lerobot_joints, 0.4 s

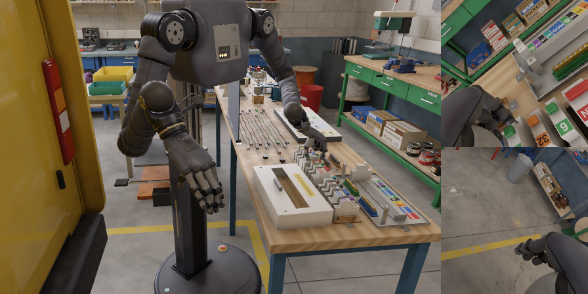R joints 1 26 32 120 38 -95 -12, 428 -436 283, 0 0 -100, 100 0 0, 96, tips 15 -12 123, 21 106 124, 4 106 125, -13 107 122, -28 104 102. L joints -2 46 -47 119 -8 -90 105, 343 286 81, 0 0 -100, -66 -75 0, 24, tips 15 -19 124, 15 -72 125, 7 -43 69, -10 -40 62, -21 -39 56. Torso joints 930. Base. Camera 870 -843 664, -62 67 -41, 73 68 0
{"right_j1.pos": 0.5, "right_j2.pos": 25.5, "right_j3.pos": 32.1, "right_j4.pos": 120.1, "right_j5.pos": 37.8, "right_j6.pos": -95.1, "right_j7.pos": -11.5, "right_grip.pos": 100, "right_thumb_x.pos": 14.9, "right_thumb_y.pos": -12.1, "right_thumb_z.pos": 123.1, "right_index_x.pos": 21.1, "right_index_y.pos": 105.7, "right_index_z.pos": 124.2, "right_middle_x.pos": 3.9, "right_middle_y.pos": 106.3, "right_middle_z.pos": 125.3, "right_ring_x.pos": -12.5, "right_ring_y.pos": 106.7, "right_ring_z.pos": 121.6, "right_little_x.pos": -28.2, "right_little_y.pos": 104.4, "right_little_z.pos": 102.2, "left_j1.pos": -2.4, "left_j2.pos": 46.5, "left_j3.pos": -46.8, "left_j4.pos": 118.9, "left_j5.pos": -7.8, "left_j6.pos": -90.0, "left_j7.pos": 104.7, "left_grip.pos": 25, "left_thumb_x.pos": 15.3, "left_thumb_y.pos": -18.7, "left_thumb_z.pos": 124.3, "left_index_x.pos": 14.8, "left_index_y.pos": -71.5, "left_index_z.pos": 125.1, "left_middle_x.pos": 6.6, "left_middle_y.pos": -43.3, "left_middle_z.pos": 69.4, "left_ring_x.pos": -9.6, "left_ring_y.pos": -40.0, "left_ring_z.pos": 61.6, "left_little_x.pos": -20.7, "left_little_y.pos": -39.2, "left_little_z.pos": 55.6, "t1.pos": 930.1, "forward.pos": 0.0, "left.pos": 0.0, "turn_left.pos": 0.0}

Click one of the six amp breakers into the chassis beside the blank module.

{"right_j1.pos": 0.6, "right_j2.pos": 25.6, "right_j3.pos": 32.1, "right_j4.pos": 120.1, "right_j5.pos": 37.8, "right_j6.pos": -95.2, "right_j7.pos": -11.4, "right_grip.pos": 100, "right_thumb_x.pos": 14.9, "right_thumb_y.pos": -12.0, "right_thumb_z.pos": 123.1, "right_index_x.pos": 21.1, "right_index_y.pos": 105.6, "right_index_z.pos": 124.3, "right_middle_x.pos": 3.9, "right_middle_y.pos": 106.3, "right_middle_z.pos": 125.3, "right_ring_x.pos": -12.6, "right_ring_y.pos": 106.7, "right_ring_z.pos": 121.6, "right_little_x.pos": -28.2, "right_little_y.pos": 104.3, "right_little_z.pos": 102.2, "left_j1.pos": 2.1, "left_j2.pos": 50.4, "left_j3.pos": -42.1, "left_j4.pos": 130.7, "left_j5.pos": 0.4, "left_j6.pos": -101.0, "left_j7.pos": 100.0, "left_grip.pos": 9, "left_thumb_x.pos": 16.3, "left_thumb_y.pos": -35.9, "left_thumb_z.pos": 120.2, "left_index_x.pos": 16.7, "left_index_y.pos": -54.3, "left_index_z.pos": 121.1, "left_middle_x.pos": 6.7, "left_middle_y.pos": -43.3, "left_middle_z.pos": 65.0, "left_ring_x.pos": -9.5, "left_ring_y.pos": -40.4, "left_ring_z.pos": 57.4, "left_little_x.pos": -20.6, "left_little_y.pos": -39.2, "left_little_z.pos": 53.1, "t1.pos": 929.4, "forward.pos": 0.0, "left.pos": 0.0, "turn_left.pos": 0.0}
